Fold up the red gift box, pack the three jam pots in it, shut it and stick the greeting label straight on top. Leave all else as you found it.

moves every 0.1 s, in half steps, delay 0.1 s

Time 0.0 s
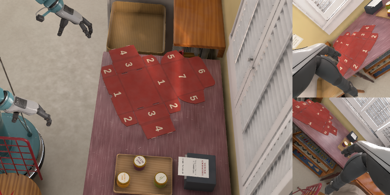C554 R418805446500600500600500500096t515488623i521606624m504606625e336791417 L447797544500600500400500499096t515512623i521394624m504394625e396771609

hold
B503501499
B512502497
B524505494
B536507492
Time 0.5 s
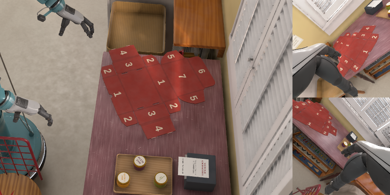C554 R422804446500600500600500499096t515488623i521606624m504606625e341791418 L452796544500600500400500500096t515512623i521394624m504394625e402771609

B546509489
B553510487
B558512486
B561512485
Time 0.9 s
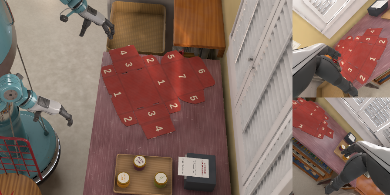C554 R442805447500600500600500496096t515488623i521606624m504606625e360791422 L476796544500600500400500504096t515512623i521394624m504394625e428771611

B562512485
B560512486
B555511487
B549509488
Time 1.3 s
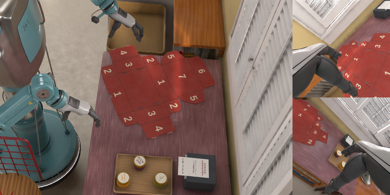C554 R466805447500600500600500491096t515488623i521606624m504606625e382791426 L504797542500600500400500509096t515512623i521394624m504394625e459771612

B541508490
B531506492
B520504495
B508502498
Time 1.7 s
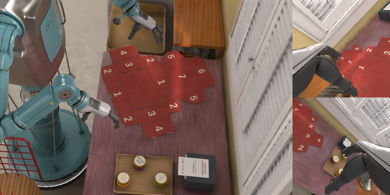C554 R479805447500600500599500489096t515488623i521606624m504606625e394791428 L519797541500600500401500511096t515512623i521394624m504394625e475771611

hold
hold
hold
hold
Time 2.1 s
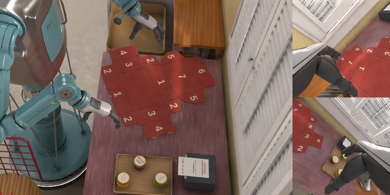C554 R479805447500600500599500489096t515488623i521606624m504606625e394791428 L519796541500600500401500511096t515512623i521394624m504394625e475771611

hold
hold
hold
Lt500503499i500496498m500499499
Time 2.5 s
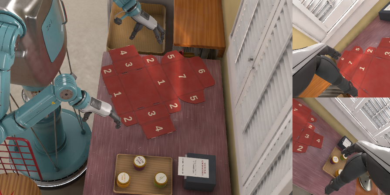C554 R479805447500600500599500489096t515488623i521606624m504606625e394791428 L519797541500600500401500511096t515512623i521394624m504394625e476771611

Lt499510495i500488494m500492496
Lt499517490i500479487m500484490
Lt501519486i500478484m500483488
Lt502515488m500484487
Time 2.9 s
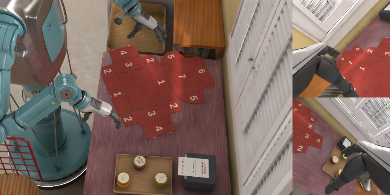C554 R479805447500600500599500489096t515488623i521606624m504606625e394791428 L519797541500600500401500511096t515528614i521377616m504380617e476771611

Lt501509492m500490492
Lt498504496i500497496m500494495
Lt499501498
hold
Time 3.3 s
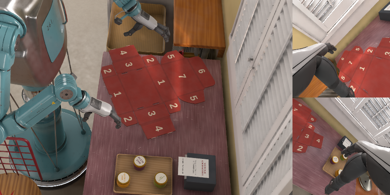C554 R479805447500600500599500489096t515488623i521606624m504606625e394791428 L519797541500600500401500511096t515536606i521370607m504370608e476771611

Rt515509502i501506498m500502500
Rt545536498i502518491m500514497
Rt559566481i504527484m500523494
Rt541586461i504530477m500535485
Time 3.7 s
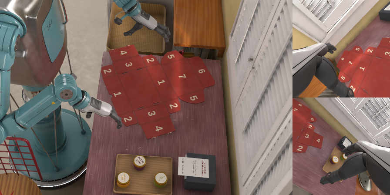C554 R479805447500600500599500489087t558519622i523621617m504619623e394791428 L519797541500600500401500511096t515536606i521370607m504370608e476771611

Rt502583453i503520483m500529483
Rt481555467i502511489m500519487
Rt479527484m500511490
Rt488508497
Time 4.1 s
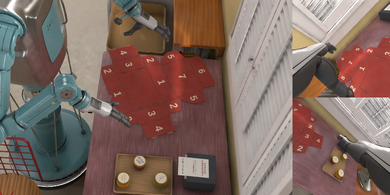C554 R479805447500600500599500489031t565598577i526639602m504649607e394791428 L519797541500600500401500511096t515536606i521370607m504370608e476771611

R504502501500498500500t494503500i501503496 L497502503500502500500
R533514511500484500500i500503496 L480516529506520500500
R566528524500470500500 L460534560511540503500
R583534532500460500500t499501499 L448546578516550504500
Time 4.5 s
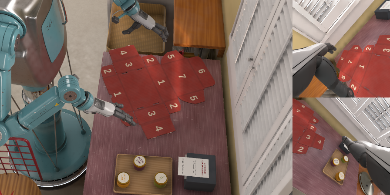C554 R486808449500600500600500500028t556603575i526640601m504653603e400791427 L515800547500600504403499525096t515536606i521370607m504370608e472771620

R586534530500458500500 L445546581516552504500
R586536528500458500500t501500499 L445546579516552504500
R586538530501458498500 L445546579516550504500
R589536532501458498500t499500500 L445546579516550504500
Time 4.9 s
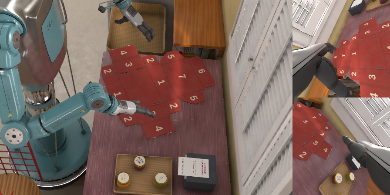C554 R504815455499600500595501530028t556604574i526640601m504653602e417789427 L503810565502599516420492559096t515536606i521370607m504370608e459764640

R589536532501458498500t499500500 L445546579516552504500
R587536532500458500500 L445546579516552506500
R586536530500460500500 L445546579516552506500
R588536530501460498500 L445544581516552504500
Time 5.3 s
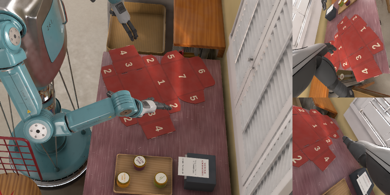C554 R522823462499600500582501557028t555604574i526640601m504653602e436786432 L491819582507596526447481583096t515536606i521370607m504370608e446752654

R584534529501460498500 L446544579514548504500
R554522521499474498500 L465530550509532503500
R521508508499490498500 L487512519
hold
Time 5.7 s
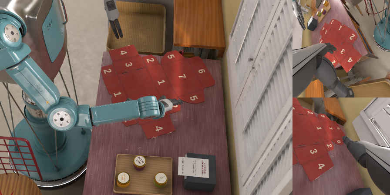C554 R534828466500600500570500572028t555604574i526640601m504653602e449781438 L484826593513595530469475592096t515536606i521370607m504370608e440745658

hold
hold
hold
R500502500
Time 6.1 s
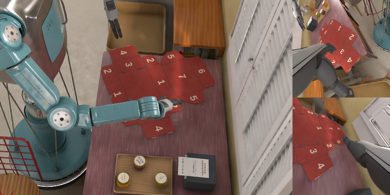C554 R534828466500600500570500572028t555604574i526640601m504653602e449781438 L484825593512595530469475592096t515536606i521370607m504370608e440745658

R500512500e501512504 L500508500e498512501
R498526501e501528502 L500524500e496530499
R498536501e501538496 L500534500e494544500
R500530500e502534491 L502532499e494542500
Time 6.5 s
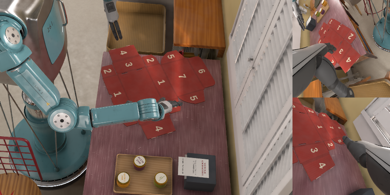C554 R534832466500600500570500572028t555604574i526640601m504653602e449784439 L484829593512595530469475591096t515536606i521370607m504370608e440748658

R502516499e502520493 L500518500e494530500
hold
hold
hold
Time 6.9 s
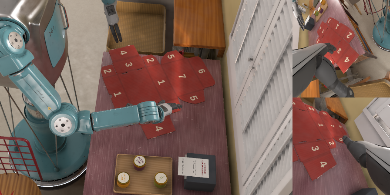C554 R534834466500600500570500572028t555604574i526640601m504653602e449788437 L484832593512594530469475592096t515536606i521370607m504370608e438754658

hold
R504542499484500517500 L496546495
R510580499470500532500 L493588492
R511584501468500533500 L493602492
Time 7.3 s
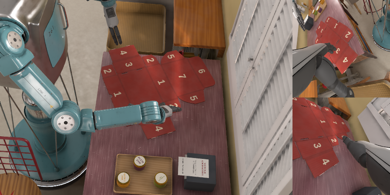C554 R535843465489599490569515571028t555604574i526640601m504653602e456785443 L483841592512594530469475591096t515536606i521370607m504370608e439760656

R506570498475500522500 L494588493
R496554495484500511500i501503496 L494568495
R492540494 L497548497
R488524495 L499526498
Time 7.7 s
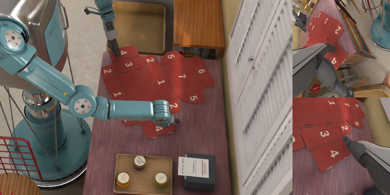C554 R534854464478595478566531568028t555604574i526640601m504653602e463781451 L483855591512595530469475591096t515536606i521370607m504370608e438768653

R481512493
R466506485501506502500 L501506502502502499500
R451504477501512502500m501500500 L500506500
R438502473500516500500 L499506498501502502500i502501501
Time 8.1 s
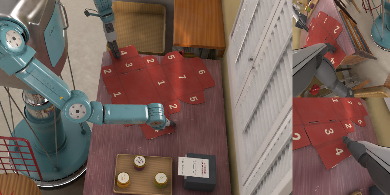C554 R528856462478595479569531565029t555604574i527640601m504655600e455787445 L483857590514595528469477592096t515536606i520369606m504369608e438770652

R429502471500518500500 L499506498m500500501
R420502472501520502500m501498502 L499506498500502500500
R414500472501520502500 L499506498500502500500i503502501
R411500475499522502500m501498502 L499506498500502500500i503502501m501501501
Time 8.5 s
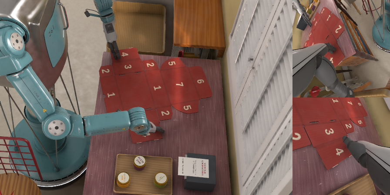C554 R512856456476595482578530555029t555604574i527640601m504654601e437794434 L483858589514596525470480593096t515536606i520370606m504368608e438770652

R410502477499522502500m501498502 L501506496500502500500m501502501
R411502483501522502500 L499506496501502502500
R412502485501522502500m501498503 L499506496501504502500i503501501m500502501
R415500488501520502500 L499506496501504502500i503501502m500502501
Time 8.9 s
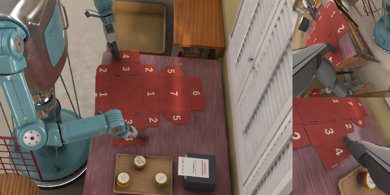C554 R493856452473595486586530542028t555604574i527640601m505654601e418796426 L483858588515596523472482594096t515536606i521371607m504369608e438770652

R422500492501518502500 L499508498501502502500
R430502496499518502500m500498502 L499508498501502502500m500502501
R441502499499514502500 L499506498501502502500i503501501
R468496497501508502500
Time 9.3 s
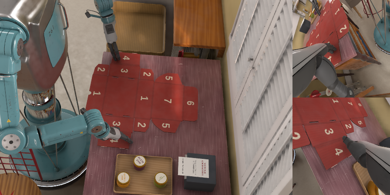C554 R478856451472595490590530531028t555604574i527640601m505653602e404794422 L484859587515597520473485595096t515536606i521370607m504370608e438770652

R493492498 L500500500
R506488498 L500472500504498505500
R506486500m500501499 L503444497499490511500m500501500
R502476499 L515440487489472524500i499500499m500499499
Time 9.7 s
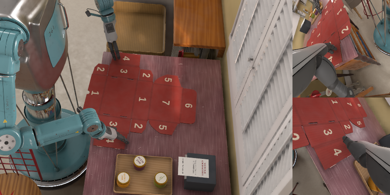C554 R478854451471595491590531530028t555604574i527640601m505652603e404793421 L484853587511597520471484594096t515536606i524371608m504371609e439767653

R498468501 L525454478481454539500i498499499
R494464502500498500500 L532466476476442551500i498499499
R492466507501494498500 L532470474472438554500
R489476514504488493500 L530472474471436555500
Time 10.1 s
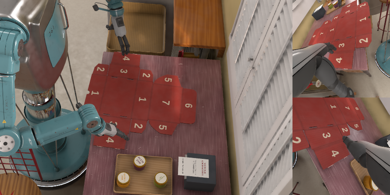C554 R477847452472595490590530532028t555604574i527640601m505653602e403791419 L488845581474597500442484580096t515536606i522370607m504370608e444768651

R489490520507480489500 L528474475472434554500
R489502524508474485500 L528476475472434554500
R490510528509470483500 L526476475471436555500
R490514530509468483500 L525478478471436555500
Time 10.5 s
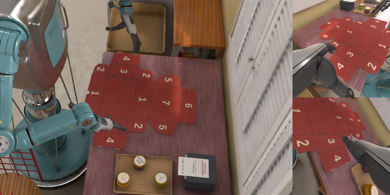C554 R475846457483598492585518549028t555604574i527640601m505653602e398789417 L493839575447576462419469550096t515536606i522370607m504370608e446771648

R490514528509468483500 L522478477472436554500
R490516528511468482500 L520480475472436554500
R492514528511468482500 L520478475472436554500
R490514528509468483500 L520480475472436554500
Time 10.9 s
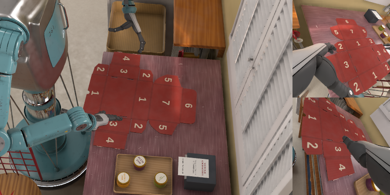C554 R473849463498600497573504569028t555604574i527640601m505653602e396786414 L497833568450542424421443520096t515536606i522370607m504370608e445773647

R490514528509468481500 L522480475472438554500
R490516530511468480500 L533484478470446553500
R492516528511468482500 L551488483469456551500
R494514527511468482500 L574494488470468547500
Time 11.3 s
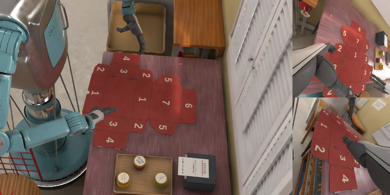C554 R472852469512599505554489583028t555604574i527641601m505653602e397784412 L506828563475508403443418508096t515536606i522370607m504370608e445777645

R494514527509468483500 L592498493469478543500
R491514526509470483500 L595502496468488539500
R492512523508472485500 L594504499470492532500
R494510516507478488500 L571502500478496523500
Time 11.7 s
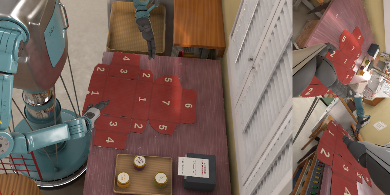C554 R471855475521596515533478592028t555604574i527641601m505653602e399784412 L526827562488480403467408523096t515536606i522370607m504370608e457785629

R498504509 L535502500489498512500
hold
hold
hold
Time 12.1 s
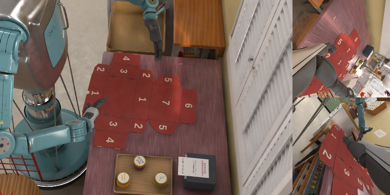C554 R470856476524596518528476593028t555604574i527641601m505653602e400785412 L530826562489474404472408528096t515536606i522370607m504370608e462786624

hold
hold
R473514527496492499500 L502508499
R446530550491486498500 L504516499499500502500
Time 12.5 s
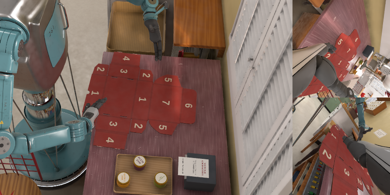C554 R469857478523596517526477594028t555604574i527641601m505653602e399785413 L530827562490475404472408527096t515536606i522370607m504370608e462786623

R441538555491486497500 L504518499
R453540545493490498500i500503496e480526529 L504518499499500502500
R473542529498494499500e490526528 L504518499499500502500
R491542513 L506518498497500503500
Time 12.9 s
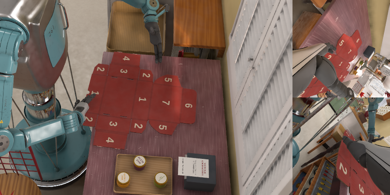C554 R459865488524596514518481597028t555604574i526641600m505653602e396790418 L531831561490473404474408529096t515536606i522370607m504370608e465787619

R501536502 L506520498
R501530502i500502497 L506520498499500502500
R501528502i501502498 L504518501499500502500
R502530499i501502498 L504518493499500502500
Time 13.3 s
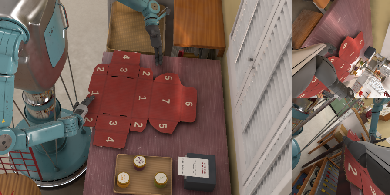C554 R459871488524596516518479596030t555604574i526642599m504655599e397793421 L532835561491471405475408530096t515536606i522370607m504370608e469786611

R502522499 L500514465
Ri501501498m500496505 L495512435
R501508498494500502500i500502497 L491508421
Ri500500499 L492506417e486514489
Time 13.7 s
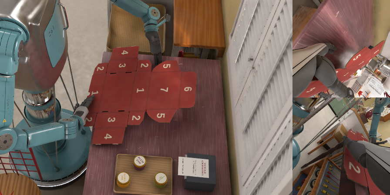C554 R459873489524595517517478596033t555604574i527644597m505658596e397794422 L531837550491471405476408531096t515536606i522370607m504371608e468789607

R501508496m500494507 L492504419
R503502495m500494508 L492504425
R507480494497500503500i500501498m500493508 L494504452m499498499
R519458492502500506500m499493509 L496504480
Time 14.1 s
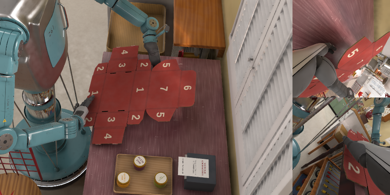C554 R459871489524596517517479596030t555604574i527642599m505656599e398793421 L530837535491471405476408530096t515536606i522370607m505371609e467791604

R543458489506500505500m499492509
R564474489509498502500i500503495m499498503 L498504501499500502500m499497499
R578496487510498499500i500503496m500502498
R580514488508498500500m500504495 Lm498497498
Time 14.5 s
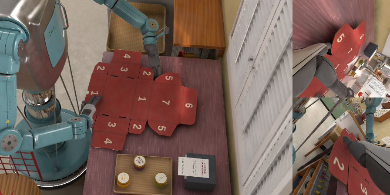C554 R471866487522595523516473595028t555604574i527642599m504651606e405793421 L530837535491471405476408530096t515536606i521370607m505371609e467791604

R558528493 Lm498497498
R533538498 L499502502i499500500
R515544500498502501500i500501499 L499494504500502494500m498496497
R508544498496502501500i500500499 L499486504501504489500m497496497
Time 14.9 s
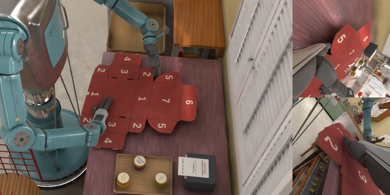C554 R479872486522594526516470594032t555604574i527646594m504656599e411798428 L530837535490472405474408530096t515536606i521370606m504370608e467791604

R503536497t501500500i499496504 L501486504500504492500i500501501
R501528498490502501500i499496504m500498503
Ri499495505m500497504 Lm501501501
Ri499495505m500496505 Lm502502501
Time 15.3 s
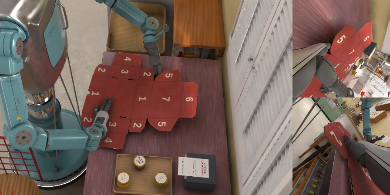C554 R480874486522593530515467593032t555606571i527647592m505658597e412799430 L530836535487472405472409530096t515536606i520369606m502367606e467791605

Ri499494506m500495507 Li501502502m502502502
Rt501498504i499494506m499494507 Li502502502m501502501
Rt501497504i499493506m499493508
R499524496t501497505m499492509
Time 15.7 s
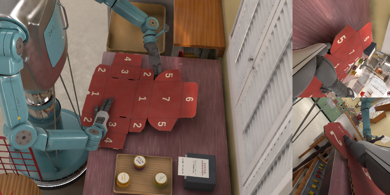C554 R480873487522593530515466593031t555606572i528647592m505657598e412799430 L530835536487472405472409530096t515536606i521370607m504370608e467791605

Rt498498505i498494505 L490492501502504487500
Rt502496505i498493507m499492509 L469480501506512465500
Rt498498505i498494507m499491510 L449474505508518450500
Rt501496505i499493507 L438476508507522441500i500502501
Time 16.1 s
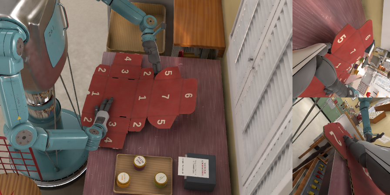C554 R480873487522593531515466593032t555605572i527646592m504657597e412799430 L524832536475480405455416530096t515536606i523369607m504370608e462792613

Rt501496506i499493508 L432482510508524437500
Rm500490511 L426490512508528435500i499503502e457500551
Rt500496507i498493509m500490512 L423498515506530436500e457500544
Rm500490512 L424508517504530436500e456502534
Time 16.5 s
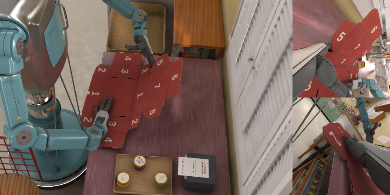C554 R480873487522593531515466593031t556605573i527645593m505656598e412799430 L508830539454502411427443537096t515536606i522370606m505368607e452792624

Rt500496507i498492509m499489512 L427518516504528438500i499503502m499502501
Ri498492509m499489512 L434526516505526442500m499502502
Rt501496506m500489512 L439528514506524452500m499503502
Rt502496505m500488512 L445524510507518467500
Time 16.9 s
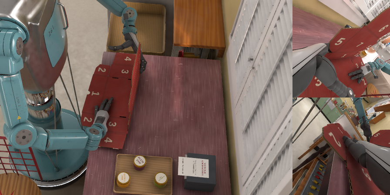C554 R480873487521593531515465593030t555604574i527644595m504654601e412799430 L494835543445528421417474549096t515536606i521371608m504367607e443793629

Rt503496505i499494507m500489511 L450522509507510481500m500504502
Ri499494507m500491509 L454520506508506491500m500504502
Rt502495506m500490510 L457522504508502498500i500499499m500505503
Ri498492509 L459524504509500502500i500498499
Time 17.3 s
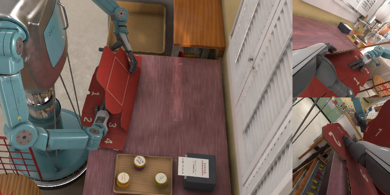C554 R480873487521593531515466593029t556604573i527644595m504653602e413799430 L484840545445537425417480552096t515536606i521372608m504368607e437792633

Rm500490509 L470520503m500505503
Rt502495507 Lm499505502
Rt501495507 L506500498499502502500m498507503
L530488495495502504500m498508504
